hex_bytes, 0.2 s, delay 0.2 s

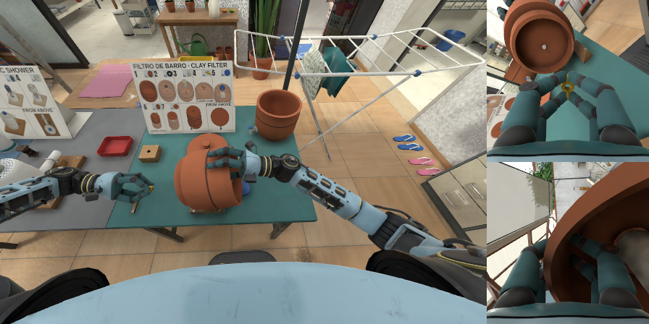R -86 371 244, -98 -21 -4, -21 98 -1, 0, tips 19 -8 131, 19 9 129, -19 8 129, -19 -9 131. L -317 498 223, 95 32 4, -22 71 -67, 0, tips 18 6 130, 19 -7 130, -19 -6 131, -19 7 131. Base. Camera 591, 0 83 55, 100 0 0

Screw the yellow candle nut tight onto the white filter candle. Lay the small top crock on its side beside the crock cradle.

800800800800800800FFF8008008008007F47F78007F37F68007F78138127D07EC88991952BFFF800800800800800800800800800800800800800800800
